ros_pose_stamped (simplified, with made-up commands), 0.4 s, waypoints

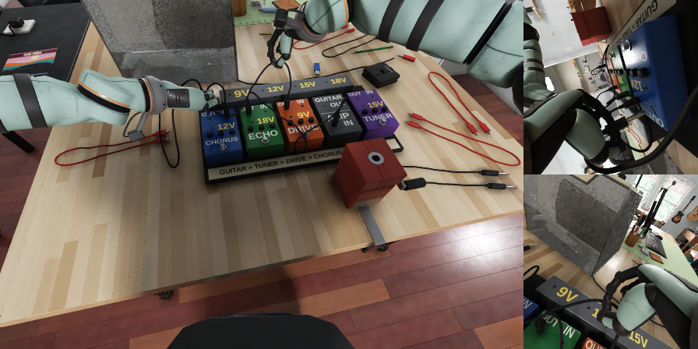R 689 -42 157, -5 34 -94, 99 16 0, 0, tips 16 31 91, 19 42 92, 5 38 53. L 626 112 121, 83 -19 -52, 19 98 -5, 4, tips 15 -26 91, 16 -47 91, 6 -38 53. Base. Head -1 44. Camera 194 -1 472, 54 -2 -84, -2 -100 1
right_pose: {position: {x: 0.6887, y: -0.0419, z: 0.1567}, orientation: {x: -0.639, y: -0.749, z: -0.112, w: 0.131}}
right_gripper: {position: 0.0000}
right_thumb: {thumb_x: 0.0160, thumb_y: 0.0310, thumb_z: 0.0910}
right_index: {index_x: 0.0188, index_y: 0.0423, index_z: 0.0918}
right_middle: {middle_x: 0.0053, middle_y: 0.0376, middle_z: 0.0528}
left_pose: {position: {x: 0.6260, y: 0.1116, z: 0.1209}, orientation: {x: 0.070, y: 0.868, z: -0.071, w: 0.487}}
left_gripper: {position: 0.0036}
left_thumb: {thumb_x: 0.0146, thumb_y: -0.0265, thumb_z: 0.0906}
left_index: {index_x: 0.0158, index_y: -0.0473, index_z: 0.0911}
left_middle: {middle_x: 0.0056, middle_y: -0.0380, middle_z: 0.0529}
base: {forward: 0.0000, left: 0.0000, turn_left: 0.000}
head: {pan: -0.024, tilt: 0.769}

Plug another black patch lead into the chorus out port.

right_pose: {position: {x: 0.6882, y: -0.0422, z: 0.1570}, orientation: {x: -0.639, y: -0.750, z: -0.112, w: 0.131}}
right_gripper: {position: 0.0004}
right_thumb: {thumb_x: 0.0152, thumb_y: 0.0376, thumb_z: 0.0875}
right_index: {index_x: 0.0171, index_y: 0.0362, index_z: 0.0876}
right_middle: {middle_x: 0.0053, middle_y: 0.0371, middle_z: 0.0531}
left_pose: {position: {x: 0.6228, y: 0.1124, z: 0.1120}, orientation: {x: 0.077, y: 0.867, z: -0.059, w: 0.489}}
left_gripper: {position: 0.0000}
left_thumb: {thumb_x: 0.0161, thumb_y: -0.0356, thumb_z: 0.0874}
left_index: {index_x: 0.0177, index_y: -0.0376, index_z: 0.0844}
